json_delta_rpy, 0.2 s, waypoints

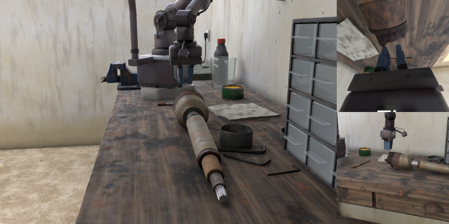R 227 -338 1010, -4 7 -100, -87 -50 0, 18. Camera 626 -1290 1169, -42 87 -25, 90 43 -2

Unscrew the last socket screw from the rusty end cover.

{"arm": {"position": {"x": 9.6, "y": 17.2, "z": 12.3}, "rotation": {"roll": -3.9, "pitch": 7.1, "yaw": 0.8}}}
